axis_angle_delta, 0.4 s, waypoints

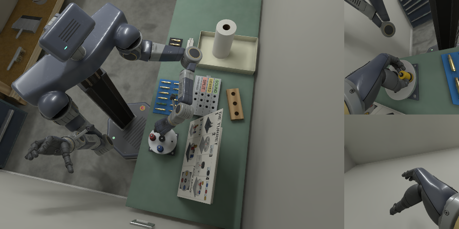R 349 -302 617, 82 -26 50, -52 -1 85, 96, tips 15 -12 123, 21 106 124, 4 106 125, -13 107 122, -28 104 102. L 391 59 111, 0 1 -100, 53 85 0, 27, tips 18 -26 124, 24 -68 125, 6 -68 125, -10 -41 60, -21 -40 54. Base. Camera 700 -117 1271, -26 21 -94, 75 66 -6

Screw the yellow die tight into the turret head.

right position: 0.1 -0.1 0.0; rotation: 0.83 0.52 -0.19 0.1; thumb: 0.0 0.0 0.0; ring: 0.0 0.0 0.0
left position: 0.0 -0.1 0.0; rotation: -0.05 0.03 1.00 1.8; gripper: 1.3; thumb: -0.2 -1.4 -0.3; index: -0.1 0.7 0.0; middle: 0.0 0.8 -0.1; ring: 0.0 0.1 0.6; little: 0.1 0.1 0.6
base: 0.0 0.0 0.0
